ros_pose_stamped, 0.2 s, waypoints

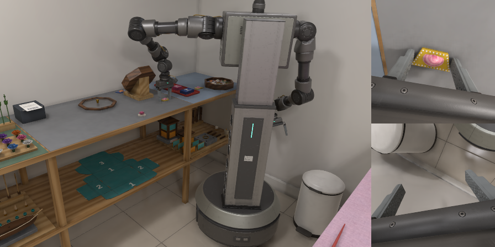R 259 -278 534, -29 -31 -90, 8 93 -35, 110. L 206 501 796, 0 0 -100, -68 73 0, 66. Base. Camera -1609 326 1423, 91 2 -40, 3 -100 3
right_pose: {position: {x: 0.2592, y: -0.2775, z: 0.5344}, orientation: {x: -0.066, y: -0.973, z: 0.170, w: 0.139}}
right_gripper: {position: 0.1100}
left_pose: {position: {x: 0.2061, y: 0.5006, z: 0.7955}, orientation: {x: -0.365, y: 0.931, z: 0.001, w: 0.000}}
left_gripper: {position: 0.0662}
base: {forward: 0.0000, left: 0.0000, turn_left: 0.000}

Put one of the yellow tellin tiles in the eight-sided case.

right_pose: {position: {x: 0.2592, y: -0.2775, z: 0.5345}, orientation: {x: -0.066, y: -0.973, z: 0.170, w: 0.139}}
left_pose: {position: {x: 0.2063, y: 0.5005, z: 0.7953}, orientation: {x: -0.365, y: 0.931, z: 0.001, w: 0.000}}
left_gripper: {position: 0.0595}
